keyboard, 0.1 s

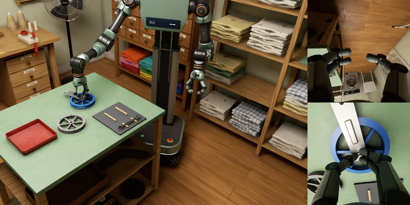R -424 1035 1584, 0 100 0, 75 0 66, 2, tips 0 -10 145, 12 9 146, -12 8 146. L 288 950 1522, -8 93 -37, 79 -17 -59, 32, tips 0 25 129, 12 -24 131, -12 -24 130. Base. Camera 1087, 2 56 83, 100 -4 0

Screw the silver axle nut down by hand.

R> e12 x2 index 0 -1 0
